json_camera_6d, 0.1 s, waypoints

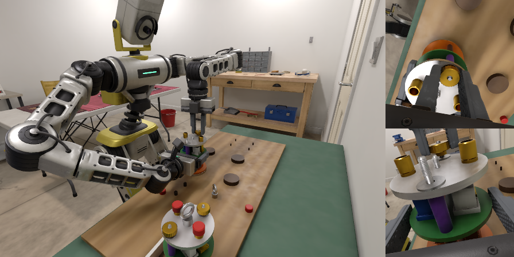R 1 85 715, 46 -25 85, 89 15 -44, 94. L 21 7 722, 2 93 36, 94 11 -33, 24. Base. Camera 424, -2 -93 -36
{"right": {"position": [0.001, 0.085, 0.715], "rotation": [0.020, -0.956, -0.292, 0.886, 0.153, -0.438], "gripper": 0.094}, "left": {"position": [0.021, 0.007, 0.722], "rotation": [0.348, -0.345, 0.872, 0.937, 0.106, -0.332], "gripper": 0.024}, "base": [0.000, 0.000, 0.000]}

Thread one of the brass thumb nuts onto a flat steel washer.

{"right": {"position": [0.001, 0.085, 0.714], "rotation": [0.016, -0.958, -0.286, 0.886, 0.146, -0.439], "gripper": 0.085}, "left": {"position": [0.019, 0.007, 0.721], "rotation": [0.050, -0.361, 0.931, 0.998, -0.003, -0.055], "gripper": 0.034}, "base": [0.000, 0.000, 0.001]}
